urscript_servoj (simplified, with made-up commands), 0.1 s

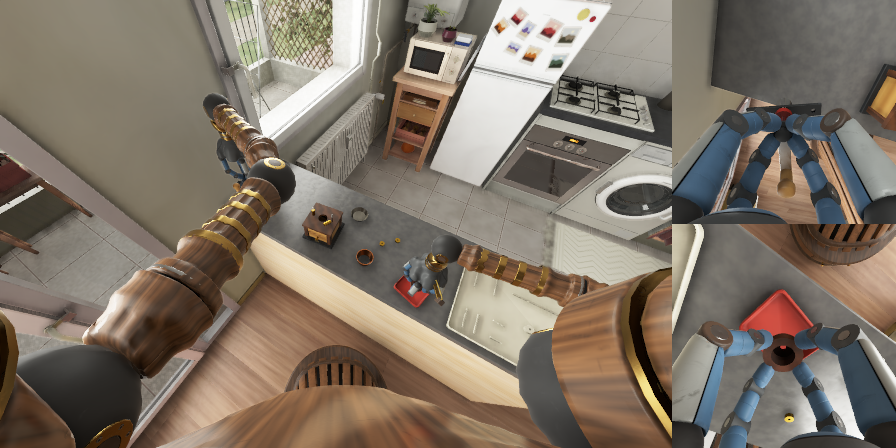R joints 84 66 -129 124 47 -76 9, 409 -332 991, 0 0 -100, 71 71 0, 42, tips 0 -32 178, 31 0 178, 0 30 179, -31 0 178. L joints -21 71 78 59 -68 -90 84, 852 342 1173, 0 0 -100, 50 -86 0, 17, tips 0 17 178, 17 0 178, 0 -20 179, -19 0 179. Torso joints 632. Base. Camera 109 -6 1865, 56 -2 -83, -4 -100 0
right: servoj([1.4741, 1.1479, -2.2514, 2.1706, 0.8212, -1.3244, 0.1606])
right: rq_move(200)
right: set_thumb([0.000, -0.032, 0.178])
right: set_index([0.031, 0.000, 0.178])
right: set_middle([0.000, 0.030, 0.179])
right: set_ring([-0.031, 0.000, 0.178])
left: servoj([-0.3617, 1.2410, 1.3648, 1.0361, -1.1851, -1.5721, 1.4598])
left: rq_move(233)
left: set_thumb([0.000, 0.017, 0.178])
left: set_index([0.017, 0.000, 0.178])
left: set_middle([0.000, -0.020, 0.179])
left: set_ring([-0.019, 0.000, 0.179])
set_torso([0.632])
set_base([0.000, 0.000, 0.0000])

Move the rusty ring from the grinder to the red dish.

right: servoj([1.4598, 1.1104, -2.2785, 2.0983, 0.7885, -1.2842, 0.1443])
right: rq_move(219)
right: set_thumb([0.000, -0.024, 0.174])
right: set_index([0.017, 0.000, 0.172])
right: set_middle([0.000, 0.016, 0.172])
right: set_ring([-0.017, 0.000, 0.172])
left: servoj([-0.3614, 1.2418, 1.3642, 1.0362, -1.1862, -1.5738, 1.4597])
left: rq_move(253)
left: set_thumb([-0.002, 0.007, 0.172])
left: set_index([0.000, -0.004, 0.169])
left: set_middle([-0.004, 0.015, 0.153])
left: set_ring([0.011, -0.010, 0.159])
set_base([0.000, 0.000, 0.0001])
